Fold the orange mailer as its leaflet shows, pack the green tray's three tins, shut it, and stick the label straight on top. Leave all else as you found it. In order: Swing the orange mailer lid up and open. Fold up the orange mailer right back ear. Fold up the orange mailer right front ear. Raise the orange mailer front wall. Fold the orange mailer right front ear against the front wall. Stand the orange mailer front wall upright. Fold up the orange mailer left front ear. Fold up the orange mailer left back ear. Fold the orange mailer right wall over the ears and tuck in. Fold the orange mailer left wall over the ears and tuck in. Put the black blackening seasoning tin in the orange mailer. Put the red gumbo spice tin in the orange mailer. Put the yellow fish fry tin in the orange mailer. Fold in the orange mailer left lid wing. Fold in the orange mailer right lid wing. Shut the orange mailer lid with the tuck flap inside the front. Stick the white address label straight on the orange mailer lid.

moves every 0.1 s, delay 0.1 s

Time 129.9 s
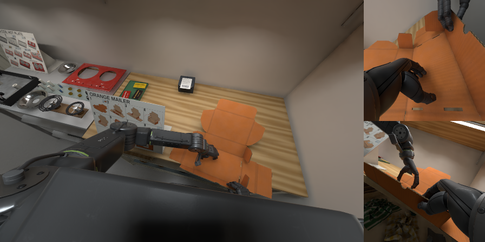C558 R557666260469579552510448585000t515534604i517544605m504542605r490539601l477539591e616587206 L537671295493600495400493495052t512493604i518428606m504428606r490428602l477426592e445605298 E508558

R501500500500495501500 L500501498
hold
hold
hold
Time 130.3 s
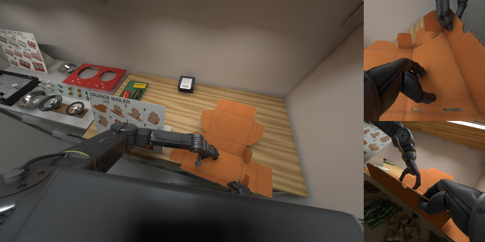C558 R558666260466579551506448585000t515534604i518544605m504541605r490538601l477539591e617586207 L537671294493600494400493494052t512493604i518428606m504428605r490428602l477426592e446605297 E508558

L499500499
Rt502539471r500498499
hold
R502500499500498500500 L503500499
R505500499500496500500 L507500498
R511500499500494500500 L510500498
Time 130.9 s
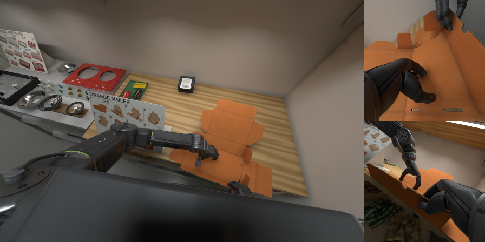C558 R558666260465579550505448585000t515534604i518544605m504541605r490538601l477539591e618586207 L538671294493600494400493494052t512493604i518428606m504428605r490428602l477426592e447605297 E508558

R514501498500492500500 L511499498
R514501498500492500500 L512499498
R511500498500493500500 L511499498
R507500499 L508499498
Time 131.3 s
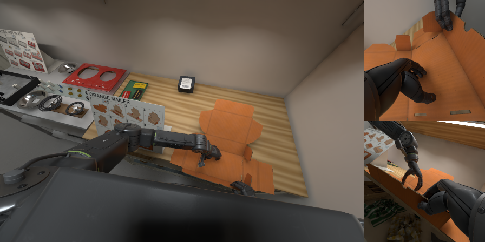C558 R562666260462579548498448585000t515534604i518544605m504541605r490539601l477539591e620582209 L542671294493600494400493494052t512493604i518428606m504428605r490428602l477426592e450606297 E508558

hold
Rt501539471i498476485
hold
hold
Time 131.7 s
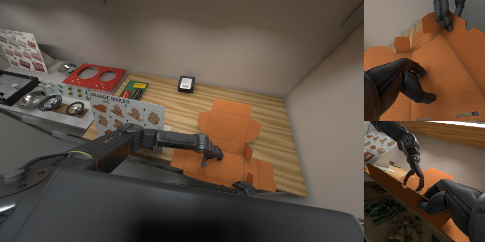C558 R564666260460579547496448585000t515534604i517544605m504541605r490539601l477539591e620581210 L543671294493600494400493494052t512493604i518428606m504428605r490428602l477426592e451606297 E508558

Rt499523489i499487494m500493496r500499500 L499506499
Rt501500500i500499500m500499500r500499500 L499512499
Rt500499500i500501500m500501500r500501500l500501500 L499514499
R499498499499502500500t500499500i500502500m500502500r500502500l500502500 L498513500
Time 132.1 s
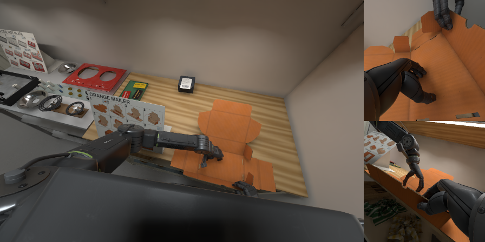C558 R564666260460579547496448585000t515532604i517545605m504542605r489539601l477539591e620581210 L544673294494600495400494494051t512493604i518429606m503430604r490428602l477426592e452607296 E508558

R497486495494514501500t499500499i500502500m500502500r500503500l499503500 Li500499500
R496473491489523500500t499499499i500503500m500503500r500503500l499503500 Lm500497501
R497470492486516494500t499493499i500508500m500510500r500513501l499512501 Li500498500
R499475497486500486500t498486500i500514500m500514500r500517501l499519501 Lm500496502
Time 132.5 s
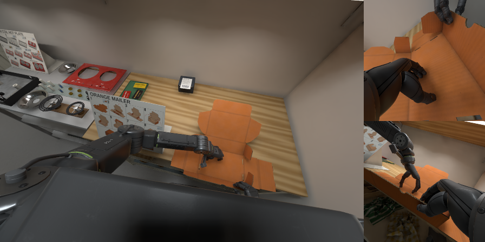C558 R564659258471585544510457590011t514527604i517551605m504550605r489548602l476548592e622577209 L545673294497600495400496494050t512493604i518429605m503430604r490428602l477426592e452607296 E508558

R500483505486482480500t498481500i500517500m500519500r500519501l500521501 Li500498500m500495502
R502490510487471477500t499482500i500518500m500519500r500518500l501518501 L497511500i500498500
R502495512487465476500t500483500i500518500m499519500r500519500l501519499 Li500497501m500495503
R502501512488464477500t500484500i500518500m499518500r500517500l500517496 Lm500494503
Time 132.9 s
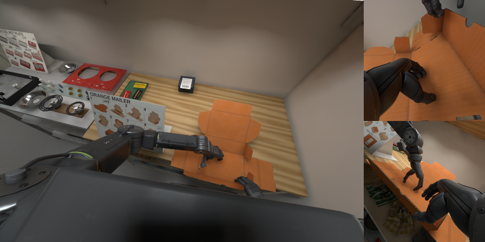C558 R565657259482595526479471593051t513507604i517572605m504571605r489569602l476571592e627567215 L544673294497600495400496494050t512493604i518430605m503431604r490428602l477426592e452607296 E508558

R501514509491473483500t500483500i500515500m500518500r500517500l500515494
R501525508495484490500t500487499i500511499m500513500r500515500l500511495 Lm500493503
R503520514495493494500i500506499 Li500496500m500492503
R505507522493498495500
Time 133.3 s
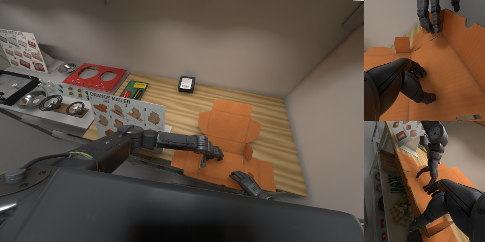C558 R566662262493599514454484587080t513490603i518589604m503589606r489589602l476587586e627568217 L545673294497600495400497494050t512493604i518430605m503430604r490428602l477426592e452607296 E508558

R505497525491499495500 Li500496500m500491503
R504494524490500495500 Li500495500
R503496522489500495500
R503500519489500495500 Lm501490503
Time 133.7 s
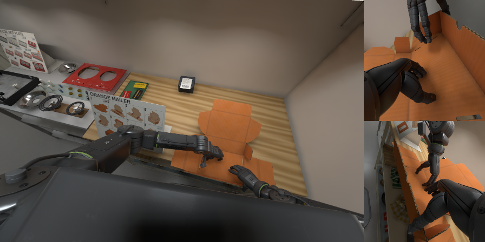C558 R568662269499600504453496588080t513488603i517588605m503589605r489590602l476588586e628568220 L545673294497600495400497494051t512493604i518429605m503430604r490428602l477426592e452607296 E508558

R501511509490497496500t499502501
R500523499492495496500 Lm501489503
R499530493494495497500 Li500495500
R499530493496496498500t499503501
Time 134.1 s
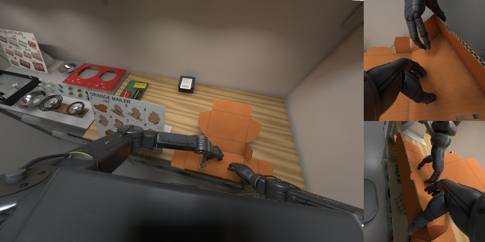C558 R568667270503600495450506586080t513488603i517588605m503589605r489590602l476588586e627573222 L545673294497600495400497494051t512493604i518429605m504430604r490428602l477426592e452607296 E508558

R500525496 Lm500489504
R501520499 L498509500m500488504
R501513500t499501500 L498498500e502495505
Rm500501500 L497488500e500492508
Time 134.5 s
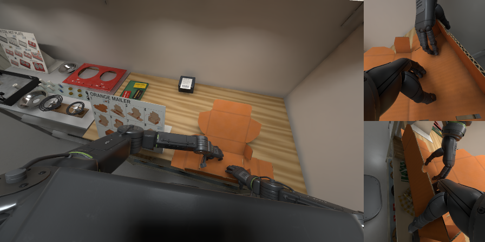C558 R567673269504600494448507585080t513490604i517588605m503589604r489590602l476588586e625578222 L544673294496600496400496494053t512493604i518425605m503429606r490428602l477426592e452607297 E508558

Rt499500500 L498487500i500503500m500488502
L500489501m500495500
Rm500502502 Li500503500m500507498
Rt499500500m500503502 Lm500510498
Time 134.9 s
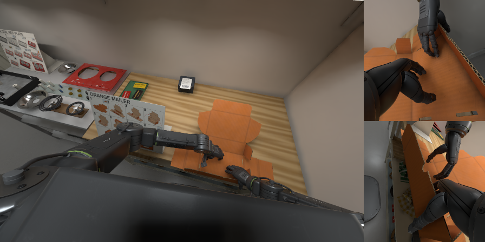C558 R567673269503600495448506585080t513489603i517588605m504589604r489590602l476588586e624578221 L543670294494600495400493494056t512493604i518427605m503420607r490428602l477426592e451605298 E508558

Li500501500m500508498
hold
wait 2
Rm500504501 L500501502
hold
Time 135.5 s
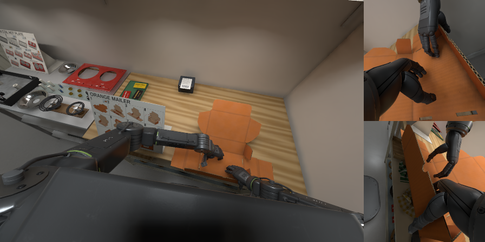C558 R567673269503600496448505585080t512489603i517588605m504588605r489590602l476588586e624578221 L543669294493600495400493494052t512493604i518428605m503428605r490428602l477426592e451605298 E508558

hold
Rm500505501 L500500502
Rm499505502
hold
Rt500501500m499506501
Le499506494
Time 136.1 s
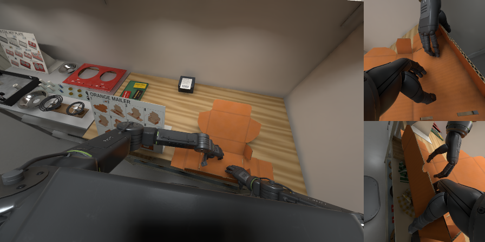C558 R567673269503600496448505585080t512489603i517588605m503588606r489590602l476588586e624578221 L544669295493600495400493494052t512493604i518428605m503428605r490428602l477426592e451605299 E508558

Le497516484
Rm499507500 Le496524473
Rt500499500 Le497528465
Rm499508500 Le500529460
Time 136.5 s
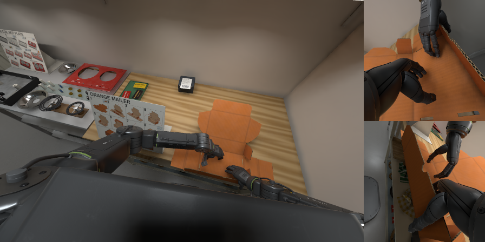C558 R567673269503600496448505585080t513490603i517588605m504588606r489590602l476588586e625577221 L544669295494600494400493494052t512493604i518428605m503428605r490428602l477426592e450611292 E508558

Le502525462
Rm499508500
Rm499508500
hold
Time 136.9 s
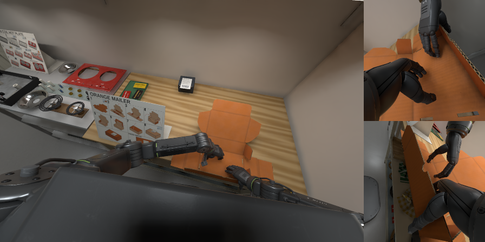C558 R567673269503600496448505585080t513489603i517588605m504589605r489590602l476588586e624578222 L544669295493600494400493494052t512493604i518428605m503428605r490428602l477426592e451617283 E508558

Rm499508500
hold
Rm499509499
L499498500500498499500t500503500i500497500m500497500r500497500l500499500
Rt499501500 L496481494502487497500t500508500i500492500m500492500r500491500l500495499
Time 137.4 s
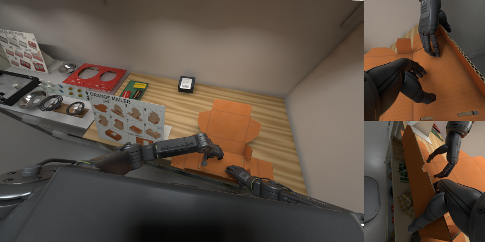C558 R567673269503600496448505585080t513489603i517588605m504589605r489590602l476588586e624578221 L543669295494600495400493494053t512494604i518428605m503428605r490428602l477426592e451617283 E508558

L491463487505475494500t500513500i500487500m500487500r500489500l500491497
Rm499509499 L477453484506470493500t500516498i500484498m500484499r500484499l500488495
L462454482506473494500t500517495i500484495m500483496r500482496l499484491
L445467477503483499500t501517492i500484491m500484493r500481492l499483488
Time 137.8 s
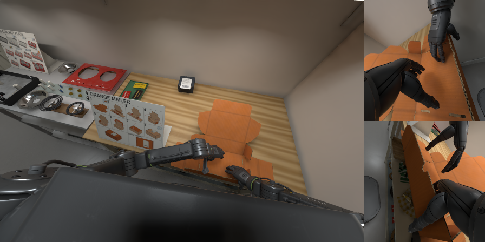C558 R567673269503600496448505585080t512490603i517588605m504589605r489590602l476588586e624578222 L538657290501600499405501467081t512511603i518409603m503409604r490409601l477413586e442621273 E508558

Rm499510500 L434482470500494503500t500517490i500484489m500484490r500485491l498484486
Rt500499500 L427493464498502507500t499514489i500485489m500485489r500487491l498488487
L425500460497505508500t500509492r500491493
Rt500500499 L427508456497505507500
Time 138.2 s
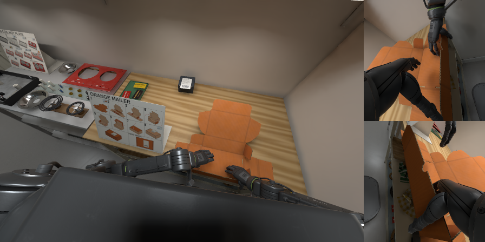C558 R567673269503600496448505585080t512489603i517588605m503589605r489590602l476588586e625578222 L516652279497600500407497464081t512530591i518391591m503391592r489391590l475398573e422619265 E508558

Rm499510499 L431516455497504506500
L442527458498501502500
L454538465500498498500
Rt500503501i500497501m500501500r500496500l500497502 L469547480501496495500
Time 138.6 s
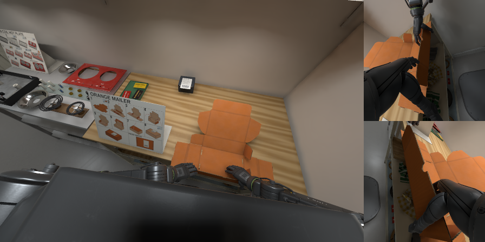C558 R567673269503600496448505585080t513490602i517588605m503589605r489590602l476588586e625578222 L497659266494600498407494465081t513531589i518390590m503389591r489389588l475397572e403611255 E508558

Rt500505502i500496501m500499500r500493500l500495503 L480550496502496494500
Rm500498500l500496502 L490538513502498495500
Ri500498500m500497501 L498523526501500497500
Rt500503501r500498500l500499501 L507511537500502499500
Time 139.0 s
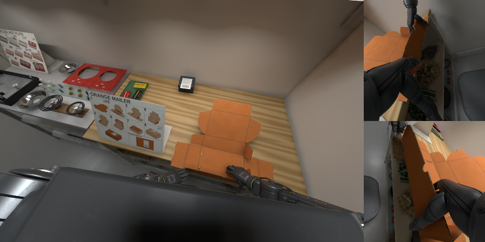C558 R567673269503600496448505585079t513494604i517582606m503588604r489583602l477581589e625578221 L493673268500600500407500462081t513531589i518390590m503389591r489389588l475397572e399608251 E508558

L515506542500503499500l500499498
L524504542500505498500l499498498
L531504538501508497500l499498497
Rt500499500 L535503530501511496500r499499499
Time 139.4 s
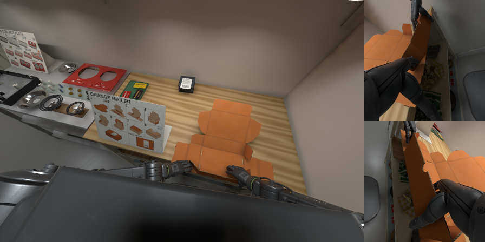C558 R567673269503600496448505585078t513494604i517582606m503588604r489582602l477582589e625578221 L499674279502600500406502467081t513531589i518390590m504390591r490390588l474396571e405611261 E508558

Rt499498499i500502499m500499501 L536503523502514495500
Rt499497499i500503499 L536503513501516495500
L536503506501517495500
Rt500498500 L533501496500515496500i500498498
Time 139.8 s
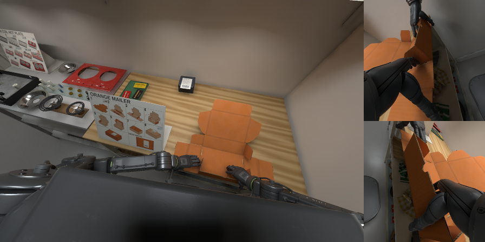C558 R567673269503600495448506585080t513491603i517582606m503588604r489582602l477582589e625578221 L510675284507600501402507483081t513531589i517391591m503389591r489389587l474396572e414613272 E508558

Ri500504499m500500502 L528500490500513498500i501498498
L521499489500510499500i501498498
Rt500501500 L514500492500508500500
L508500495
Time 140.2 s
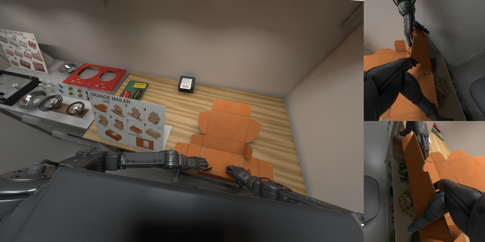C558 R567673269503600496448505585080t513489603i517585606m503589604r489582602l477582589e625578221 L518675281509600501400509496081t513531589i517390589m503389591r489389587l474396571e420614277 E508558

Rt499500500 L502500500500502500500
L492500506500496500500
L480500512500490500500
L463499511500483502500
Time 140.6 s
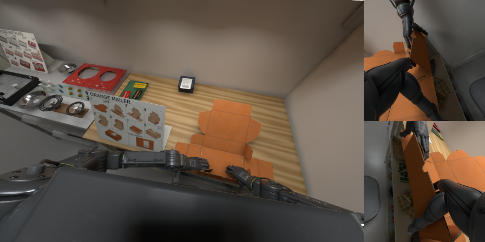C558 R567673269503600496448505585080t513488603i517586605m504589604r489582602l477582589e624578221 L517675282509600501401509494081t513531589i517389589m503389591r489389587l474396571e418613276 E508558

L451495507499477504500
L454477505499472505500i501500501e462492462
L465459507499468504500
L483452518498464506500i500501501
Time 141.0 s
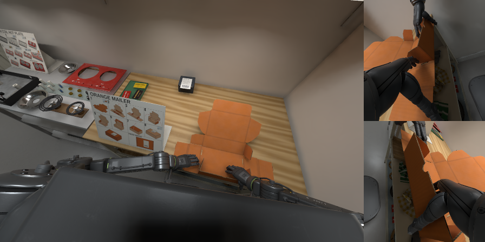C558 R568673269503600496448505585080t513488603i517586605m503589604r489582602l477582589e625578221 L503669284505600501406505467081t513531589i518389589m503389591r489389587l474396571e407611265 E508558

L497456530496461508500
L508463539494459509500
L513469542493461509500
L511478532494471507500
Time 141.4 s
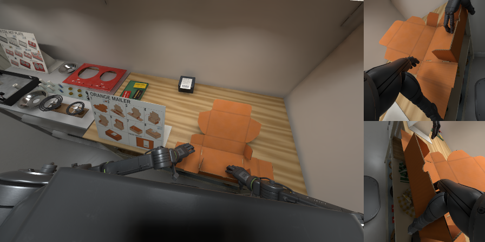C558 R567673269503600496448505585080t513488603i517586605m503589604r489582602l477582589e625578221 L503657294497600495428494430081t513531589i518390590m503389591r489389587l474395571e415616262 E508558

hold
L503495508499493502500
L501498504
hold
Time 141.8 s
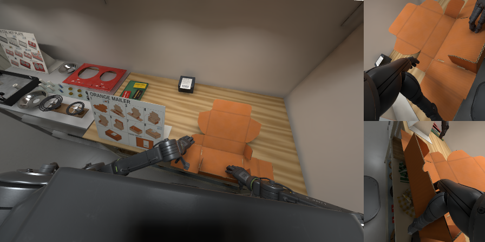C558 R567673269503600496448505585080t513488603i517586605m503589604r489582602l477582589e625578221 L505653298494599492439490421081t513531589i518390590m503389591r489389587l474395570e421619263 E508558

hold
L508513530499495501500t500495505i500506505m500506505r500506505l502505506
L515526557497490502500t500490508i500512509m500511509r500511509l502510510e531502527
L522533579496486502500t500489508i500513509m500512509r500512509l502511510
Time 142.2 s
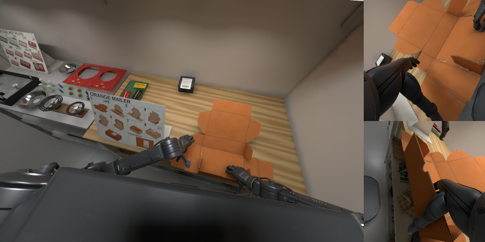C558 R567673269503600496448505585080t513488603i517586605m503589604r489582602l477582589e625578222 L507657306493599491443488419081t513527594i518396595m503395596r489394592l476400576e425620267 E508558

L523533582496486502500t500492505i500513508m500513508r500512508l501511509
L518525561498489501500t500495503i500512507m500513506r500513507l500510507
L512517534t500497502i500511505m500513504r500512505l500510506
L506513512t500495502i500512503m500511502r500512502l500508505
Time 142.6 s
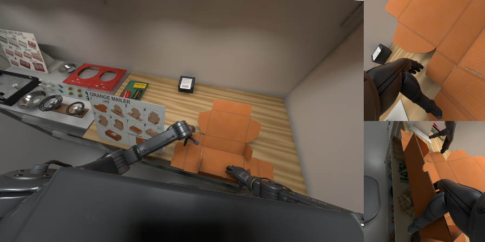C558 R567673269503600496448505585080t513488603i517586605m504589604r489582602l477582589e624578221 L512666326493599486454484413081t513518600i518411604m503411604r489410602l476414586e438619276 E508558

L503513501t500494503i500510501m500510501r500511500
L501513494t500492503i500510500m500512500r500512500l500503502
L501511491t500489503i500512500m500512500r500513500l501505502
L500508489t500489502i500512500m500512500r500513500l501510503
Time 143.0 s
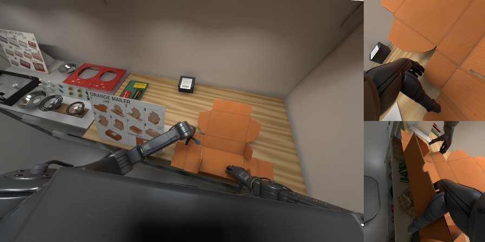C558 R567673269503600496448505585080t513488603i517586605m503589604r489582602l477582589e625578221 L513670325493599486455485412070t513508603i518426605m503426605r489426602l477420590e439620275 E508558

L499504488t500492501i500505500m500505500r500505500l500510502
L496499489501502498500t500490500i500501500m500505500r500504500l500507501
L494493490503505495500t500487500i500499500l500505500
L492488488506511491500t500487500m500503500
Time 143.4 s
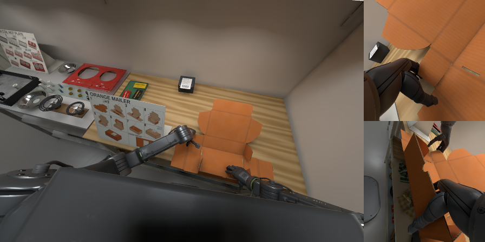C558 R567673269503600496448505585080t513488603i517586605m504589604r489582602l477582589e624578221 L513670321495599488453487413051t513495604i518430605m504433605r489433602l477431592e436621272 E508558

L492486486508516488500t500496501i500504500m500501500r500504500l500505500
L495485484510522485500t501484499i500512499m500504499
L500485482512528484500t502468492i499521496m500509497
L508486482513534485500t503461486i499522495m500511497e463481511
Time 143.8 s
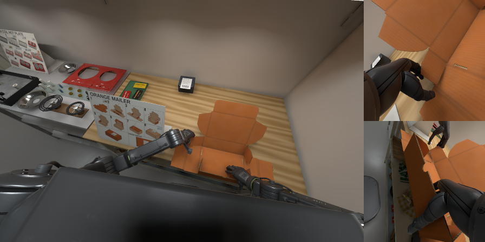C558 R567673269503600496448505585080t513488603i517586605m503589604r489582602l477582589e625578221 L512664316510600500431506428012t514468601i517446603m504441603r489437602l477435592e424618269 E508558

L516489481513539486500t499511501i500493501m500496501r500498500l500497500
L526494482513541487500i501483504
L534500483513538489500i501480503r500498500l500498500
L542507483510526491500i501488500
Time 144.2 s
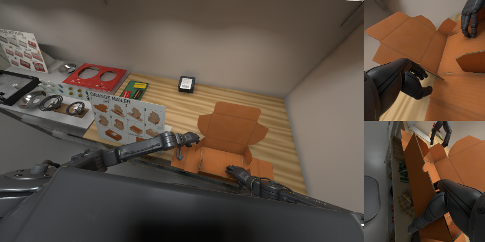C558 R567673269503600496448505585080t513488603i517586605m503589604r489582602l477582589e625578221 L519662311523597507411523461036t513483604i517434606m504435605r489435602l477433592e419612278 E508558

L547512483506513493500
L546516491503502495500i501497500
L540518501502496496500i501499500
L530517507501495497500i501501500
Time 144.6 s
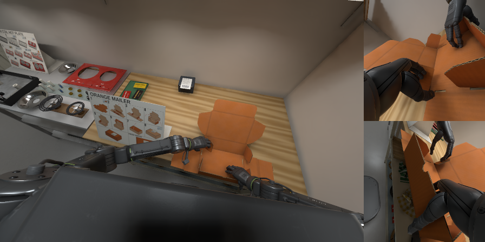C558 R567673269503600496448505585080t513488603i517586605m503589604r489582602l477582589e624578221 L534667307530595510410531471042t513486604i518429605m504435605r489435602l477433592e429617278 E508558

L520515508501495498500i500502500
L512510506i500504500
L504504503i499505500
L490492499500503499500r500498500
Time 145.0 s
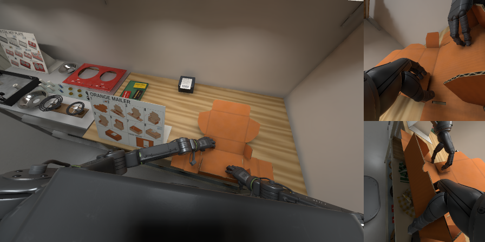C558 R567673269503600496448505585080t513488603i517586605m503589604r489582602l477582589e624578221 L539670309531594512411533468040t513487604i518433605m504435605r490436602l477433592e436619276 E508558

L474481497500507499500
L451478504500510500500r500498501
L435479512499511500500r500500501
L441470508r500501500
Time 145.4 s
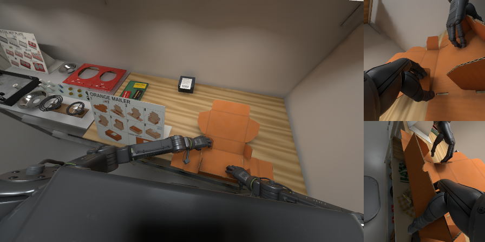C558 R567673269503600496448505585080t513488603i517586605m504589604r489582602l477582589e624578221 L527664309533594510409534476039t513487604i518435605m504435605r490433603l477433592e422612282 E508558

L460458500499506501500
L485457495501513507500
L503464496504522513500
L513474501506530518500
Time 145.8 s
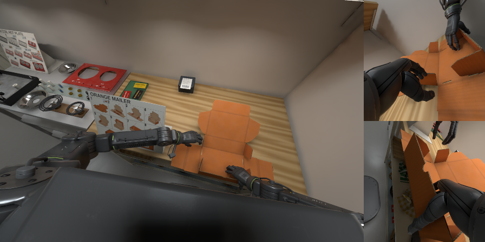C558 R568673269503600496448505585080t513488603i517586605m503589604r489582602l477582589e625578222 L519652309529596507405529488039t513487604i518435605m504435605r490435602l477433592e413599291 E508558

L519481505507533520500
L525493507506530519500
L529502506505524515500
L523505504503515509500
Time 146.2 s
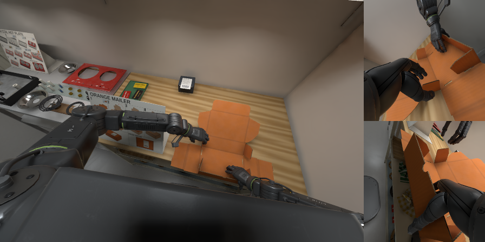C558 R567673269503600496448505585080t513488603i517586605m504589604r489582602l477582589e624578221 L526649310510599508403508524039t513487604i518435605m504435605r490435602l477433592e427588308 E508558

L514504502
hold
hold
hold
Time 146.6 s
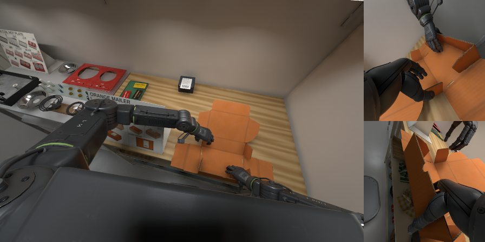C558 R567673269503600496448505585080t513488603i517586605m503589604r489582602l477582589e624578221 L528650311508599509404506528039t513487604i518435605m504435605r490435602l477433592e432587310 E508558

hold
L500507502500505500500t500495500i500505500m500505500r500505500l500504500
L500514504501510499500
L499520505501514499500i500505500m500505500r500505500l500504500
L499521506501515498500t500496500i500505500m500505500r500505500l500504500
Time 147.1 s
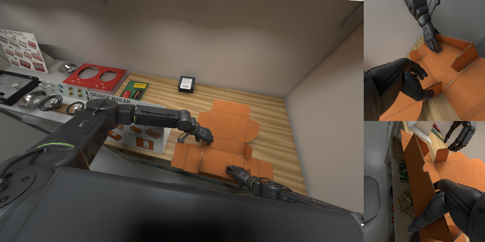C558 R567673269503600496448505585080t513488603i517586605m503589604r489582602l477582589e625578221 L528652311509599509406506534031t513483604i518439605m504439605r490439602l477436592e434587310 E508558

L499522505501516498500t500496500i500505500m500505500r500505500l500504500
L500521505501515498500t500496500i500505500m500505500r500505500l500504500
L501515503501510500500t500496500i500505500m500505500r500505500l500505500
L502509502501503503500t500496500i500505500m500505500r500505500l500505500
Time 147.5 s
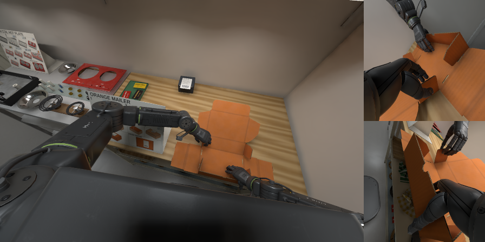C558 R567673269503600496448505585080t513488603i517586605m503589604r489582602l477582589e624578221 L528659313512599508413507549021t513478604i517445605m504445605r490445602l477441592e437590309 E508558

L503504500501498504500t500496500i500505500m500505500r500505500l500505500
L504501500501496505500t500496500i500506500m500505500r500505500l500506500
L504500499501495505500t500496500i500506500m500505500r500505500l500506500
L504500499501495505500t500495500i500506500m500505500r500505500l500506500
